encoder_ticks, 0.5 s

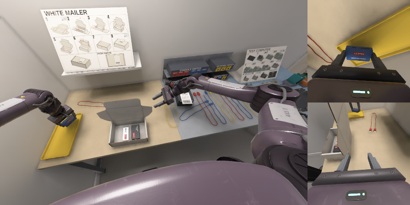R joints 71 54 -90 86 -38 34 44, 541 -119 154, 7 82 -57, 100 -9 0, 55. L joints 87 51 -115 65 -58 -6 -23, 584 470 69, 18 22 -96, -77 63 0, 77. Torso joints 832. Base. Camera 131 -16 686, 60 -14 -79, -22 -98 0
2854,2664,1021,3031,1617,2432,2546,55,3037,2630,743,2784,1391,1983,1787,77,832,0,0,2048

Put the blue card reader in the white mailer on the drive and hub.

2852,2659,1019,3024,1620,2433,2543,55,3088,2824,751,3213,1371,1837,1715,74,835,0,0,2048
